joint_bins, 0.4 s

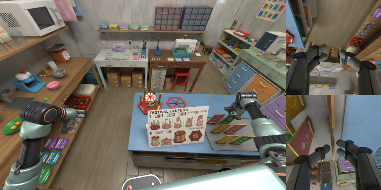R joints 18 54 54 32 -74 -15, 432 -747 154, 3 -36 -93, 98 -15 9, 13, tips 0 -16 144, 12 15 146, -12 15 146. L joints 8 31 133 30 -105 -69, 483 303 316, 50 0 -87, 0 100 0, 26, tips 0 22 145, 12 -21 147, -12 -20 146. Torso joints 842. Base. Camera 132 -13 804, 68 -10 -73, -15 -99 0

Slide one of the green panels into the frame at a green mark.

130 125 123 125 132 126 31 128 127 129 128 129 129 128 130 129 128 128 128 128 128 128 52 128 128 128 128 128 128 128 128 128 128 128 128 128
